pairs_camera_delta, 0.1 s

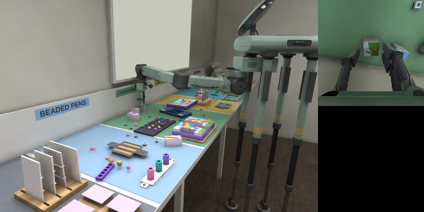R -125 -25 1590, -1 97 26, -29 24 -93, 54. Base. Camera 460, 1 -97 -26

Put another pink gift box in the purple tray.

position x=+0 y=+16 z=+3 rotation rx=+0.0 ry=-0.3 rz=-0.1 | base forward=+0 left=+0 turn_left=+0.0
